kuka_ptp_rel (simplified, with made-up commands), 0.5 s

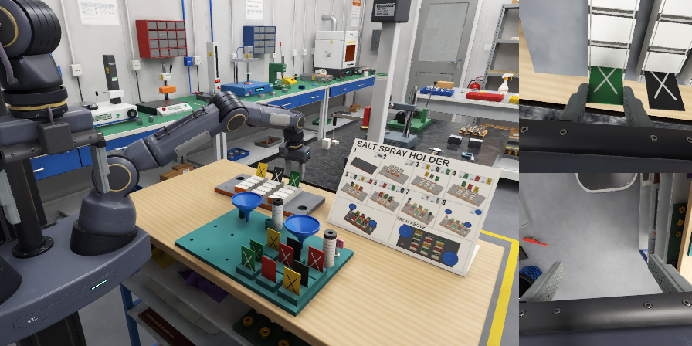R joints -44 19 -3 80 -14 94 41, 376 -29 381, 0 0 -100, 0 100 0, 110. L joints 60 49 -43 43 29 65 8, 200 829 91, -1 18 -98, -100 -9 0, 44. Torso joints 579. Base. Camera 869 -176 601, -60 70 -39, 76 65 0

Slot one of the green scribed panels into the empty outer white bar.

L: PTP_REL {A1 -0.05, A2 -0.01, A3 0.00, A4 0.26, A5 -0.07, A6 -0.22, A7 -0.05}
L: GRIP(55.0)
